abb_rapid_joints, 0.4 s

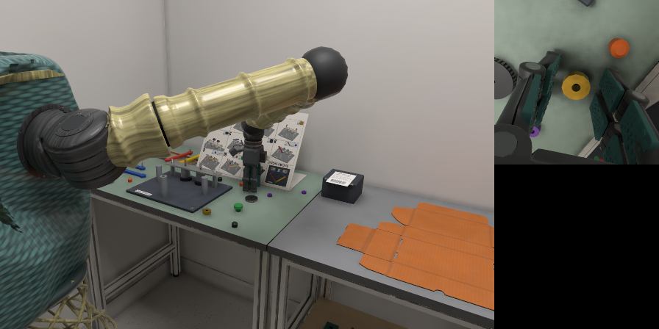R joints 116 48 45 105 -78 -62 -52, 729 -295 23, 0 0 -100, 99 16 0, 43. Torso joints 566. Base. Camera -446 -786 563, 86 37 -34, 41 -91 3
MoveAbsJ [115.9,47.5,45.2,105.0,-78.2,-62.1,-51.6], vmax, fine, tool0;
g_MoveTo 43.4;
Set_torso [565.5];
Set_base [0.0,0.0,0.0];

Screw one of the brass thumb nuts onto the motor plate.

MoveAbsJ [115.9,47.5,45.3,104.9,-78.1,-62.1,-51.6], vmax, fine, tool0;
g_MoveTo 0.0;
